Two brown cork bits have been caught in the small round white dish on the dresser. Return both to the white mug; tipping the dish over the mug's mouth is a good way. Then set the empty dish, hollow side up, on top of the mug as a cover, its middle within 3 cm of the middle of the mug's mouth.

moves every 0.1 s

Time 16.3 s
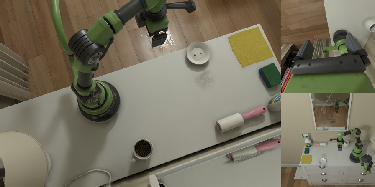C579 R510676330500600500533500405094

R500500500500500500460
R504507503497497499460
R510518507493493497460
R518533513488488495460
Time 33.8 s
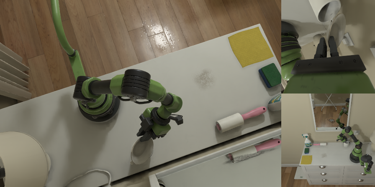C579 R502721248452567444549468419013

R508516500481519472500
R508517499480519472500
R508518499478519473500
R508519499478519474500
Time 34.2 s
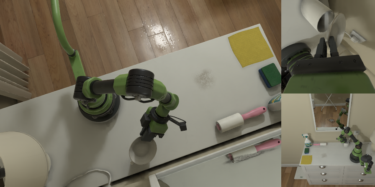C579 R505727247461568438514438423013

R508519498478518477500
R507518497479516480500
R506515497481514484500
R505513498484511487500
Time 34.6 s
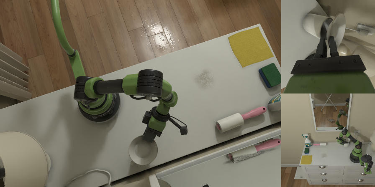C579 R507732247464561429485422440013

R503512499489507492500
R502512499
R501512500
R500510500
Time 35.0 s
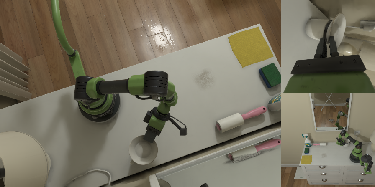C579 R508736246464557426476418449013

R500507500
hold
hold
hold
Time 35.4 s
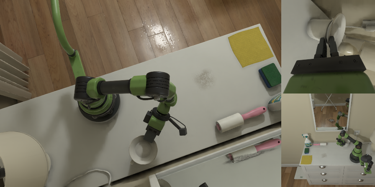C579 R508738246464557426476418449013

hold
hold
hold
hold
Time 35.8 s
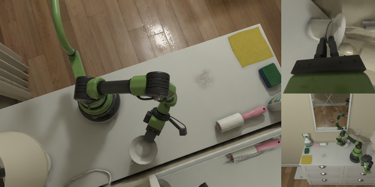C579 R508738246464557426476418449013

R500500500500500499500
R500500500500500499517
hold
hold
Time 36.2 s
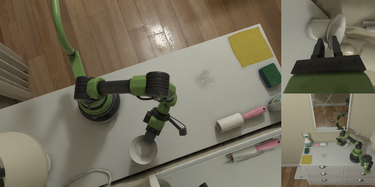C579 R508738246464557426475418448030

hold
hold
R502496504
R504492509
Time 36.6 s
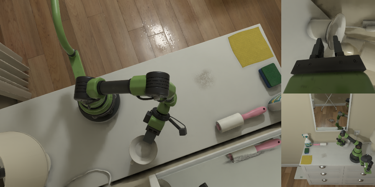C579 R508738246464557426475418449030

R508483517
R511476524
R513468527
R513463527
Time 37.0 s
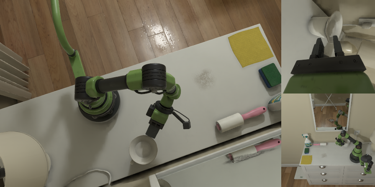C579 R511731253464557426475418449030

R511462524
R509465520
R506474513
R503485507
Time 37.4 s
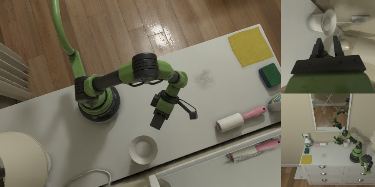C579 R515720260465557426475418448030

hold
hold
hold
hold
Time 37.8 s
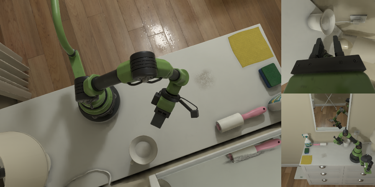C579 R515719260464557426475418449030

hold
hold
hold
hold
